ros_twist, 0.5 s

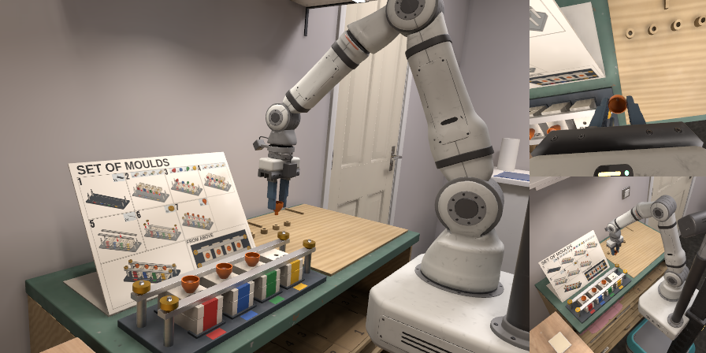R 495 64 1029, 0 0 -100, -4 -100 0, 31. Base. Camera -123 848 1286, 64 -75 -18, -75 -66 6

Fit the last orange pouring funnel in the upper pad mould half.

twist: {linear: {x: -0.155, y: 0.185, z: -0.043}, angular: {x: 0.00, y: 0.00, z: 0.11}}
gripper: {position: 0.028}
cmd_vel: {linear: {x: 0.000, y: 0.000}, angular: {z: 0.000}}
